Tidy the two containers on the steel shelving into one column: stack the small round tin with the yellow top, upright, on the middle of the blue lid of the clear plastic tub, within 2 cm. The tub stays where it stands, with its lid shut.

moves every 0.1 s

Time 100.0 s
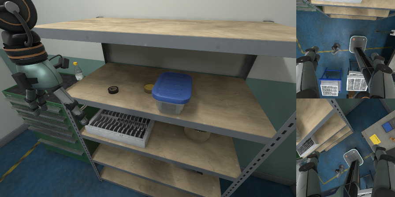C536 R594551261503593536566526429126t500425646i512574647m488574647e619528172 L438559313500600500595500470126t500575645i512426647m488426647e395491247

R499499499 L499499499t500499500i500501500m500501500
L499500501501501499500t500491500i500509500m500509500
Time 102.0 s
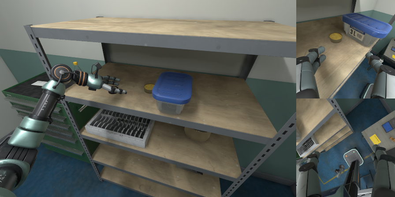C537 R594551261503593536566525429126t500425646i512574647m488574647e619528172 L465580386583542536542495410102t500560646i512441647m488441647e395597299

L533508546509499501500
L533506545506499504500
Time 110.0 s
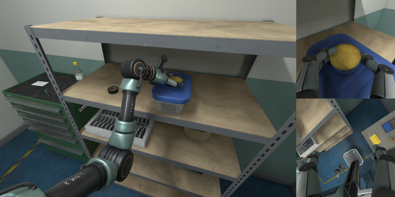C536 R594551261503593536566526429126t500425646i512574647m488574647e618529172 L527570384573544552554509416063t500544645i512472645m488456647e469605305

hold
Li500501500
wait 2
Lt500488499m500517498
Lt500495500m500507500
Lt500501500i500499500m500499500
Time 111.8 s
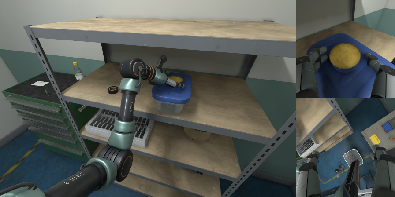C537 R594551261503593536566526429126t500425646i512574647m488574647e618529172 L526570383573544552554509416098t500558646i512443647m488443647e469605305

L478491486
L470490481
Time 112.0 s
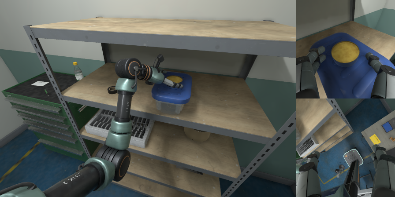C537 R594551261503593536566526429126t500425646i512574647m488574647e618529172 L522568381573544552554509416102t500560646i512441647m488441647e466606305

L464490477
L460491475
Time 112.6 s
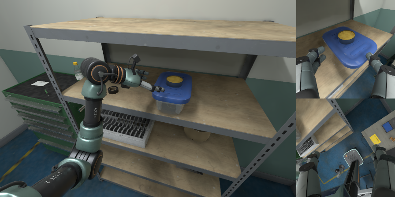C536 R594551261503593536566526429126t500425646i512574647m488574647e619529172 L500564366573544552554509416103t500561646i512441647m488441647e440610307

L484498489
L493498495
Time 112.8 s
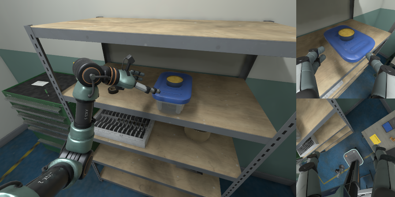C536 R594551261503593536566526429126t500425646i512574647m488574647e619529172 L497564364573544552554509416103t500561646i512441647m488441647e433610307

hold
L499500499
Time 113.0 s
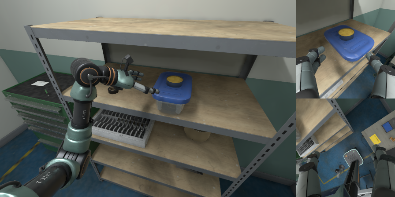C536 R594551261503593536566526429126t500425646i512574647m488574647e619529172 L496564364573544552554509416103t500561646i512441647m488441647e432609307

hold
hold
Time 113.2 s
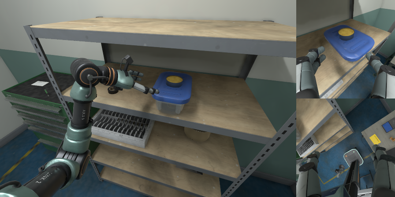C537 R594551261503593536566526429126t500425646i512574647m488574647e618529172 L496564364573544552554509416103t500561646i512441647m488441647e431609307

hold
hold
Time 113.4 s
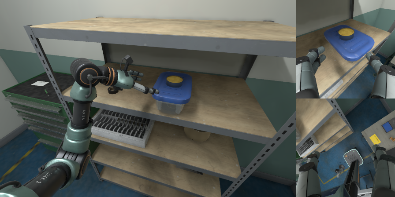C536 R594551261503593536566526429126t500425646i512574647m488574647e618529172 L496564364573544552554509416103t500561646i512441647m488441647e431609307

hold
hold
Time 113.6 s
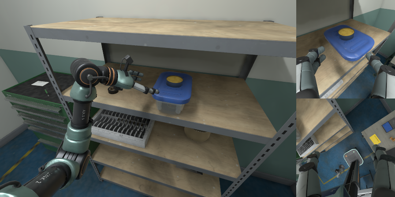C536 R594551261503593536566526429126t500425646i512574647m488574647e618529172 L496564364573544552554509416103t500561646i512441647m488441647e431609307

hold
hold
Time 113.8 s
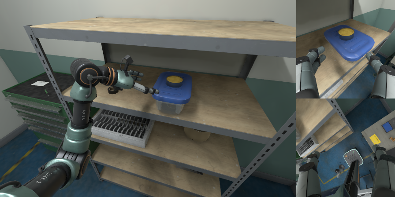C536 R594551261503593536566526429126t500425646i512574647m488574647e618529172 L496564364573544552554509416103t500561646i512441647m488441647e431609307

hold
hold
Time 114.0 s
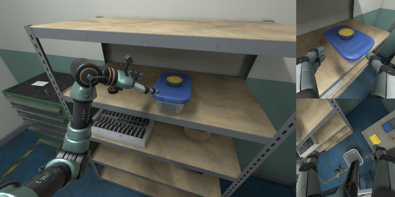C536 R594551261503593536566526429126t500425646i512574647m488574647e618529172 L496564364573544552554509416103t500561646i512441647m488441647e431609307

done
